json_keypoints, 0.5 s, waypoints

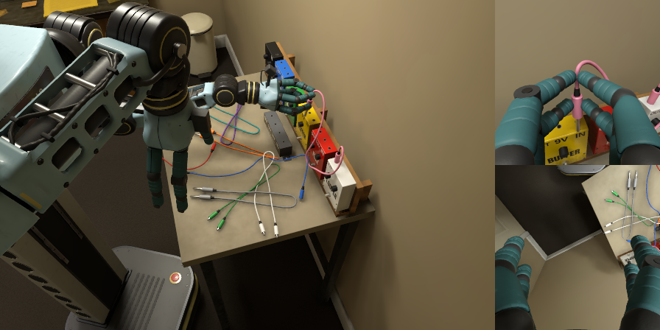R 411 -31 445, 0 0 -100, 0 100 0, 112, tips 19 -66 131, 19 66 131, -19 66 131, -19 -66 131. L 562 421 221, 97 21 -14, 21 -98 -2, 0, tips 18 7 133, 19 -9 133, -19 -12 131, -19 12 131. Base. Camera 604 -349 888, -17 60 -78, 97 23 -4
{"right": {"points": [410.7, -30.8, 565.1, 410.5, -96.9, 445.3, 410.6, 34.8, 445.0], "thumb": [18.6, -65.9, 131.2], "index": [18.6, 65.7, 131.2], "middle": [-18.6, 65.7, 131.2], "ring": [-18.6, -65.7, 131.2]}, "left": {"points": [445.6, 395.8, 237.4, 563.9, 410.8, 221.0, 559.8, 430.4, 221.3], "thumb": [17.9, 7.0, 132.7], "index": [18.6, -9.0, 132.6], "middle": [-18.6, -11.5, 130.6], "ring": [-18.6, 11.6, 130.9]}, "base": [0.0, 0.0, 0.000]}

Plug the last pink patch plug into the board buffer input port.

{"right": {"points": [410.8, -31.0, 565.0, 410.6, -97.0, 445.1, 410.6, 34.7, 445.0]}, "left": {"points": [462.8, 388.3, 210.8, 580.4, 414.3, 213.5, 574.4, 433.4, 213.9], "thumb": [18.1, -11.7, 122.8], "index": [18.6, 17.6, 117.7], "middle": [-18.6, 10.2, 119.7], "ring": [-18.6, -9.9, 120.0]}, "base": [0.0, -0.1, 0.000]}
